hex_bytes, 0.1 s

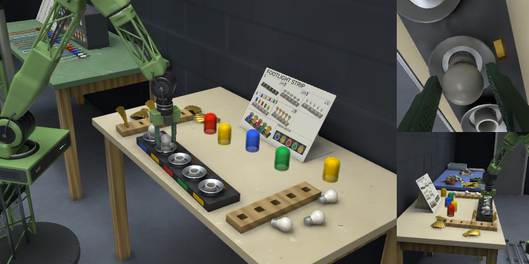R -127 883 1701, 0 100 0, 91 0 41, 55. Base. Camera 959, 0 44 90, 100 0 0

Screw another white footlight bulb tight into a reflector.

800800800800800800782800800800
